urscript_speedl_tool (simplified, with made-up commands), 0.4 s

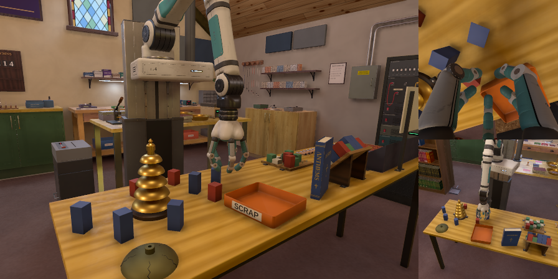R 60 236 781, 0 100 1, 72 0 -70, 47, tips 0 -31 147, 30 -10 147, 19 26 147, -18 25 146, -30 -10 147. Camera 1055, 0 19 98, 100 -2 0

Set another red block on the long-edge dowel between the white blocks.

speedl(in_tool([-0.109, -0.005, 0.051, 0.00, 0.01, -0.05]), a=5)
rq_move(179)
set_thumb([0.000, 0.000, 0.000])
set_index([0.000, 0.000, 0.000])
set_middle([0.000, 0.000, 0.000])
set_ring([0.000, 0.000, 0.000])
set_little([0.000, 0.000, 0.000])
